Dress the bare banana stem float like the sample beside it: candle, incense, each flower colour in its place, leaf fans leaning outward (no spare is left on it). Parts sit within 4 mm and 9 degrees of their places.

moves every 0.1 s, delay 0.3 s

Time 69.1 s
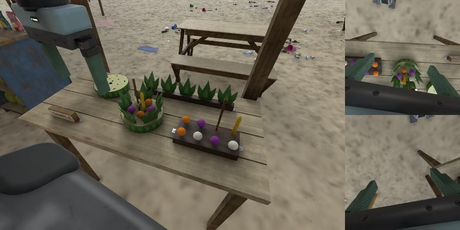C544 R598559240499600500413499548110e619506166 L456543320500600499413500549110e384496293 E529544

hold
R500496500 L500496499
R500488499501500500500e498489498 L499488499501500500500e498496503
R499479499501500499500e497478496 L499479499e497488504
R499475500e496472497 L500475499501500499500e498480501
R500478500e495472498 L500478500e499478499
R501484500e496473499 L500484501499500500500e500478500
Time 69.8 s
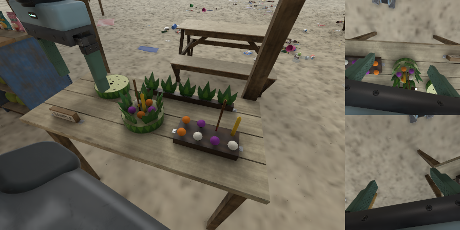C544 R599557242500600501413499548110e619506167 L457541321500600501413500549110e385498295 E529544

R501494501499500501500e498480501 L501495502e502484502
R501502502 L501502502499500501500e502494503
hold
L500499500
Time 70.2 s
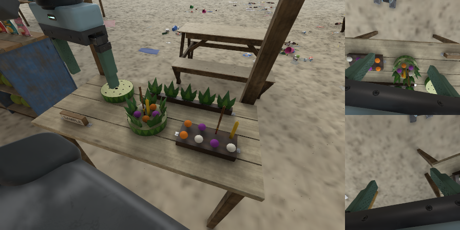C544 R602562248499600500413499549110e621505173 L460546328500600500413500549110e388500301 E529544

hold
hold
hold
L499500501500499499500
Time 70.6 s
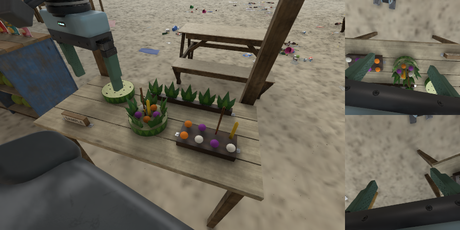C544 R602562248499600500413499548110e621505173 L460546327500600500413500549110e388500301 E529544

L496501501500498499500
L493502501499496499500
L490502502499495498500e491508496
L489503503500494497500e488510494
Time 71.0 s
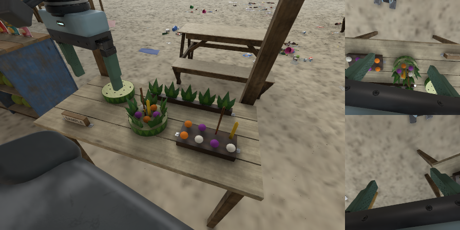C544 R602562247499600500413499548110e621505173 L459546328501600500412501548110e387501301 E529544

L487504503499493496500e486513494
L486506503498492496500e485517495
L486508502498492496500e485520496
L487510502497492495500e484524496
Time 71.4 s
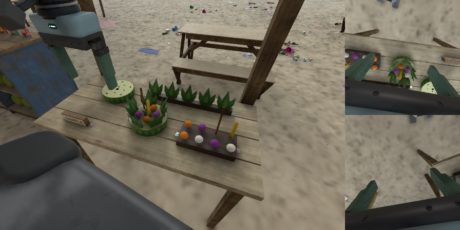C544 R602562248499600500413499548110e621505173 L455547329505600498408505539110e382506299 E529544

L488511501497491495500e485526497
L489515501496491495500e486530499
L493516500496492494500e489532501
L497518499495493494500e491534503
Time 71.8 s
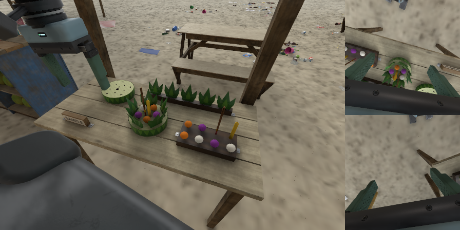C544 R602562247499600500413499548110e621505173 L448552330514599495404515525110e375516298 E529544

L501519499494495494500e494535506
L506519498494496494500e498536509
L511519497494497495500e502536513
L516518495494499495500e508536517
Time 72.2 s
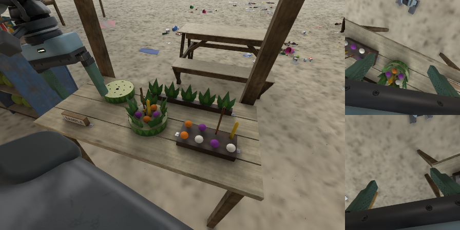C544 R602561248499600500413499548110e621505173 L448560329524596488404526514110e371531299 E529544

L520517494495501496500e512534519
L524515494496502497500e517530522
L529513493496504498500e521527525
L532511490497505499500e526523527
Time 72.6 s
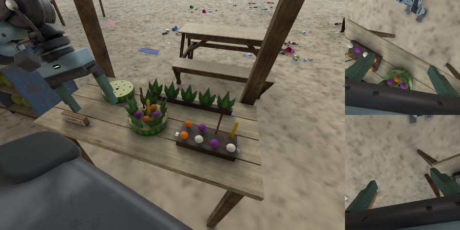C544 R602561248499600500413499548110e621505173 L455568327531593481406533511110e374547306 E529544

L532508489499506500500e530517527
L532507488499507502500e531513527
L532504488501507502500e533506526
L531502487502508503500e534502525
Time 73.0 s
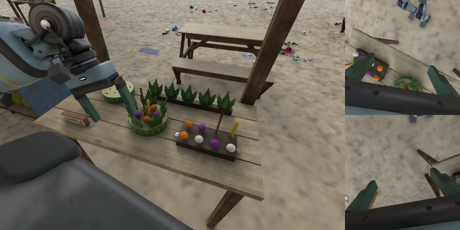C544 R602561247499600500413499548110e621505173 L469572322529592475408534517110e385557317 E529544

L528501486504508504500e534497523
L526500486505507505500e534493521
L524500486506507505500e534490519
L521499487506507505500e532487516
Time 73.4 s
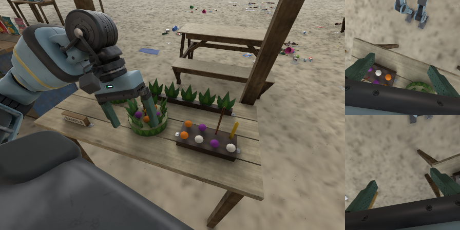C544 R602562248499600500413499548110e621505173 L480573317522594475408529528110e400558328 E529544

L518499489507506505500e530485514
L515499490507505505500e528484511
L512500491507504505500e526484508
L510499492507504505500e523484506
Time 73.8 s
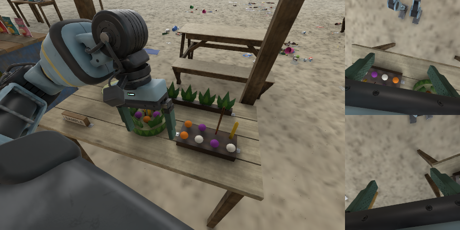C544 R602561247499600500413499548110e621505173 L489573312512598483410518540110e415553336 E529544

L509500494507504504500e520485505
L507500495506503503500e518487503
L505500496505502503500e514488502
L503499498504501502500
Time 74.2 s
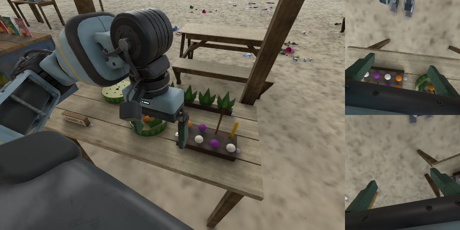C544 R602562248499600500413499548110e621505173 L494573308504600493412507547110e425546339 E529544

L502500498503501501500
L501500499
hold
hold
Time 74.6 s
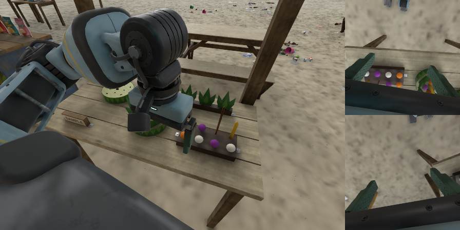C544 R602562248499600500413499548110e621505173 L496573307500600500413500549110e430542340 E529544

hold
B502502499
B508506497
B517512493
B525517490
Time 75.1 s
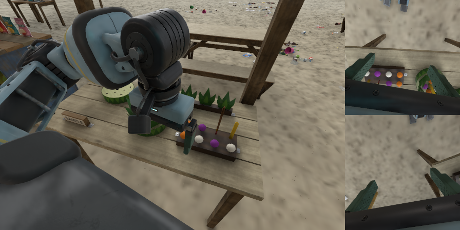C544 R602562248499600500413499548110e621505173 L496573307500600500413500549110e430542340 E529544

B532523487
R500500502 B538527485
B543530483
B546532481
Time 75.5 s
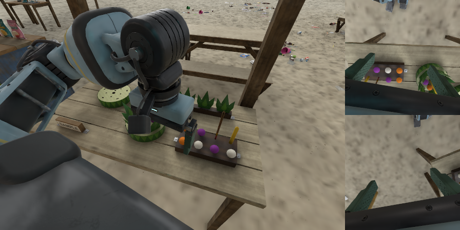C544 R602562248499600500413499548110e621505173 L496573307500600500413500549110e430542340 E529544

B548534480
B549534480
B548534481
B546532482
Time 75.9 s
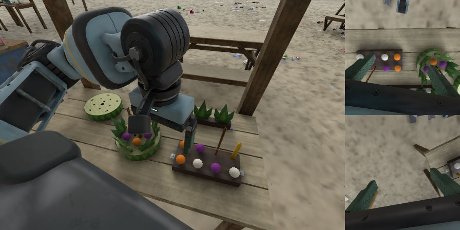C544 R602562247499600500413499548110e622505170 L496573307500600500413500549110e430542336 E529544

B542530483
B537526485
B531522487
B524517490
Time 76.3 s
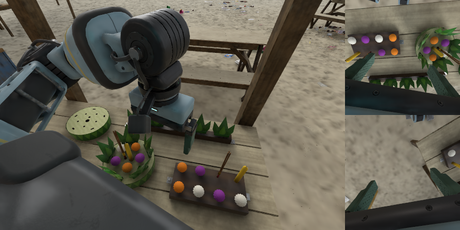C544 R602561247499600500413499548110e621505172 L496573307500600500413500549110e430542339 E529544

B517512493
B508506497
hold
hold
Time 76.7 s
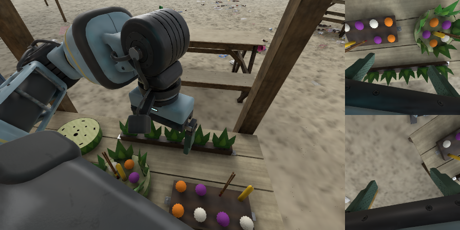C544 R602561247499600500413499548110e621505172 L496573307500600500413501549110e430542339 E529544

B500500500 E498499
E488496
E475492
E472492
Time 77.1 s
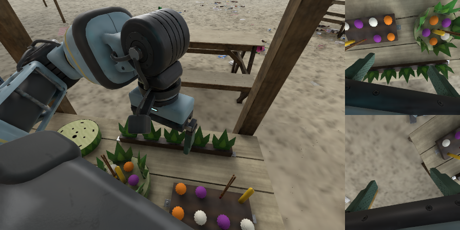C543 R602562248499600500412499548110e621505174 L496573307500600500413500549110e430542340 E529544

hold
hold
hold
hold
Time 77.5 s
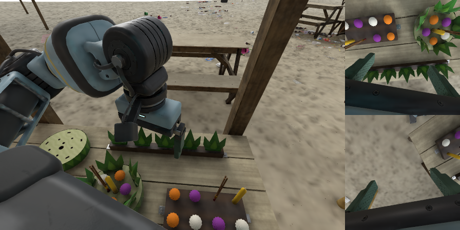C542 R600562257499600500408499540110e626506185 L489574306500600500408500540110e420543332 E523542

hold
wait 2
L502507499500500500460e498498500
L505515498500501500460e500493499
L508527496501505500460e501494500
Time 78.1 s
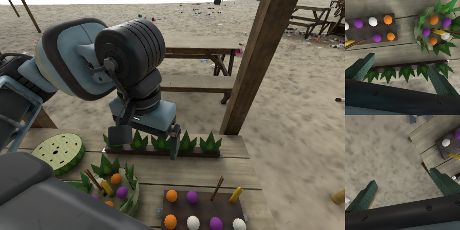C542 R600562258499600500408499539110e627506186 L488574306500600500408500539110e419543331 E523542

L511537494503509499460e506505502
L513544493503512498464e511519503
L515547494504514498500e512526504
L515548494504514498500e512528503
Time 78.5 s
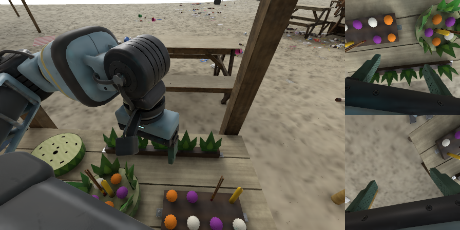C542 R600562258499600500408499539110e627506186 L491583304500600501410500544073e420542331 E523542

L514547493503514497500
L512542494503511498500
L509535495502507499500
L505525497501503499500
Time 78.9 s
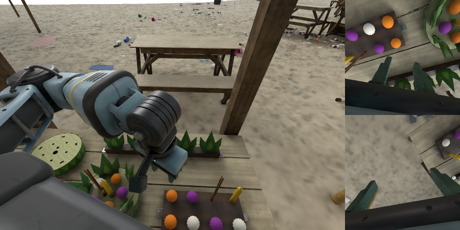C542 R600562258499600500408499539110e627506186 L497603301504600506421500561044e426554332 E523542

L503515498
L501506499
L500502500
hold
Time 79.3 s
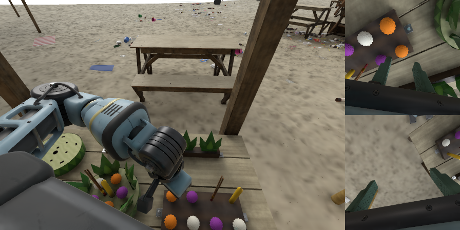C542 R600562258499600500408499538110e627506186 L500617299507599508427500568044e428561331 E523542

hold
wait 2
L500504500
L500509500
L500517500
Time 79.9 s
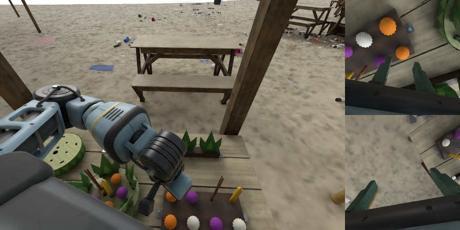C542 R600562258499600500408499539110e627506186 L500618299507599508427500568044e428562331 E523542

L501524500
L501526500
L500522500
L500515500
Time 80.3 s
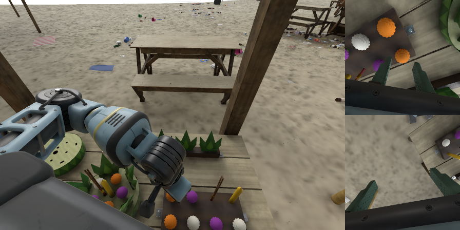C542 R600562258499600500408499539110e627506186 L501626299507599508427500568044e428566330 E523542

L500509500
L500505500
hold
hold
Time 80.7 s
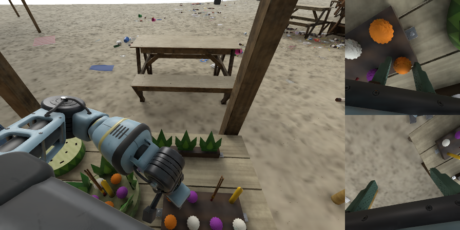C542 R600562258499600500408499539110e627506186 L501632299507599508427500568044e428570329 E523542

L500499500500500500497
hold
L500500500500500500497
hold
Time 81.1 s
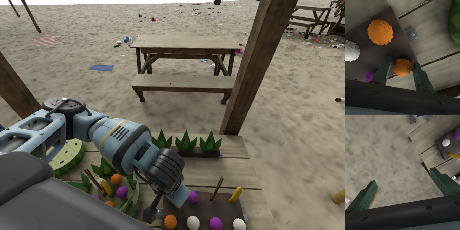C542 R600562258499600500408499539110e627506186 L501632299507599508427500568041e428570329 E523542

L500500500500500500497
hold
L500500500500500500497
hold
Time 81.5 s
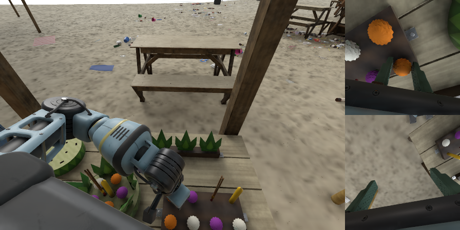C542 R600562258499600500408499539110e627506186 L501632299507599508427500568033e428570329 E523542

L500500500500500500497
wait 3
L500492500
L500481500
L499466501
L498454502500499500500
L494448505500497500500e495467505
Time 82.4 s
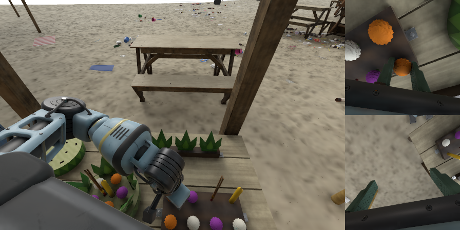C542 R600562258499600500408499539110e627506186 L501630299507599508427500568033e428568330 E523542

L489449509500495500500e487466503
L481453515500493500500
L472460522499490500500
L465471528499488500500
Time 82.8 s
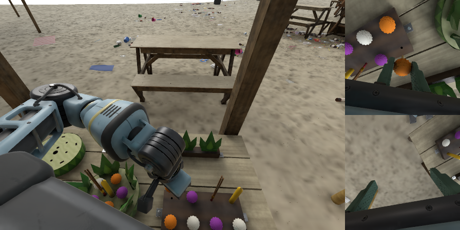C542 R600562258499600500408499539110e627506186 L498607302507599508424500565033e425555332 E523542

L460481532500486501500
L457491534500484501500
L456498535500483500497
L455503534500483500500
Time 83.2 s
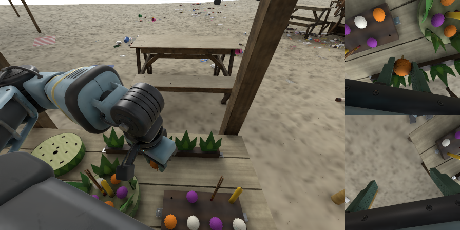C542 R600562258499600500408499539110e627506186 L484594313506599509414500551032e406547326 E523542

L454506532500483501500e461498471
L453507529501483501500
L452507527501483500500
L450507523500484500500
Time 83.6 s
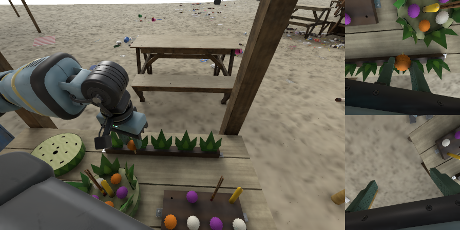C542 R600562258499600500408499539110e627506186 L467594326503600509405500530033e386547314 E523542

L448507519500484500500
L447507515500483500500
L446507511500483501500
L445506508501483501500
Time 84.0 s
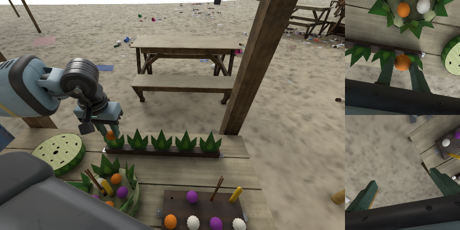C542 R600562258499600500408499539110e627506186 L445597338501599510400500505033e373547300 E523542

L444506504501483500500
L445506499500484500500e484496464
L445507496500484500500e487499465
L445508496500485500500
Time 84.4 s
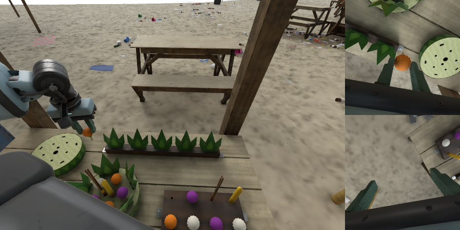C542 R600562258499600500408499539110e627506186 L418600343498599510403500476033e363545284 E523542

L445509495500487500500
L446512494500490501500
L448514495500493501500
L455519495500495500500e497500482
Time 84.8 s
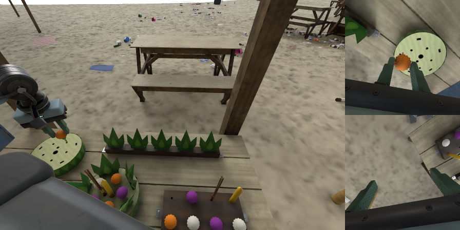C542 R600562258499600500408499539110e627506186 L397603341496599509410500457033e358544269 E523542

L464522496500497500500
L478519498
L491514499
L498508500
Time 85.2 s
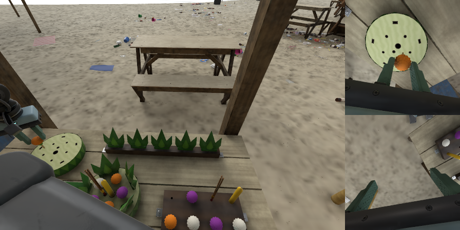C542 R600562258499600500408499539110e627506186 L376611339495599509415500448033e357543261 E523542

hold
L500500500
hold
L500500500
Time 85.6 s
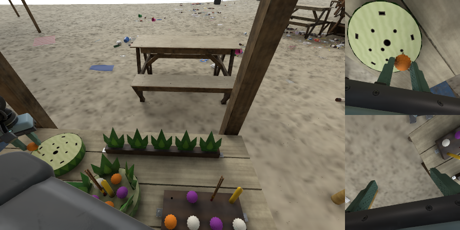C542 R600562258499600500408499539110e627506186 L371616339494599509415500447033e357543261 E523542

L501502501
L501504502501500500500
L501505502
L501505501501500499500
L500505501
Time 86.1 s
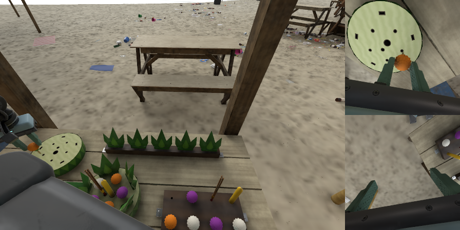C542 R600562258499600500408499539110e627506186 L372617339495599509415500447033e357543261 E523542

L500505501
L500506500
L500507500
L500507500
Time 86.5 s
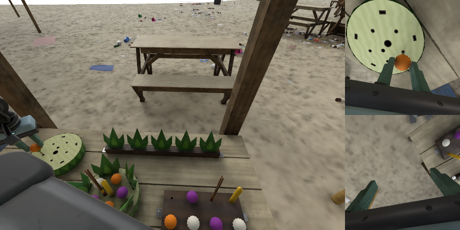C542 R600562258499600500408499539110e627506186 L372619340495599510415502447033e357543262 E523542

L500508500
L499509500
L499510500
L500509500
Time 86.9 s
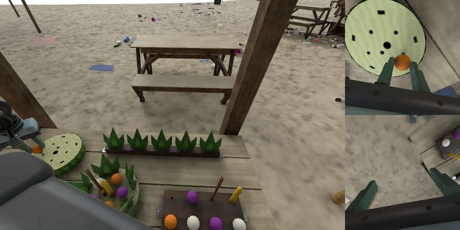C542 R600562258499600500408499539110e627506186 L372623340495599510415502447033e357543263 E523542

L501506500
L500503500
hold
hold
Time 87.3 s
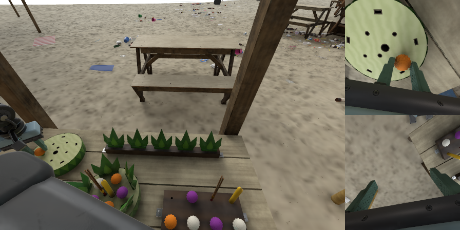C542 R600562258499600500408499539110e627506186 L372626340495599510415502447033e357543264 E523542

hold
L500502500500500500511
hold
hold
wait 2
